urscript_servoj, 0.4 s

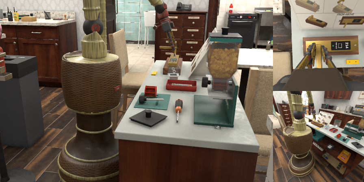R joints -50 -3 37 102 -23 28 52, 421 387 898, 33 10 -94, 30 -95 1, 21. Torso joints 117. Base. Camera 1109 -1416 1241, -45 83 -33, 88 48 0
servoj([-0.8747, -0.0447, 0.6427, 1.7858, -0.4073, 0.4964, 0.9000])
rq_move(214)
set_torso([0.117])
set_base([0.000, 0.000, 0.0000])

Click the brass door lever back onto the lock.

servoj([-0.8756, -0.0367, 0.6550, 1.7830, -0.4205, 0.4809, 0.9160])
rq_move(254)
